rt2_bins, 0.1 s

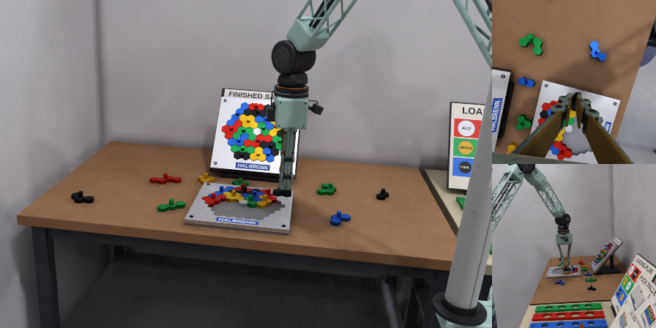R 518 531 90, 0 -2 -100, -99 -11 0, 11. Base. Camera -824 518 609, 94 9 -34, 11 -99 5

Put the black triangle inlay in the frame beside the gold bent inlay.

0 128 130 126 127 128 127 255 128 128 128
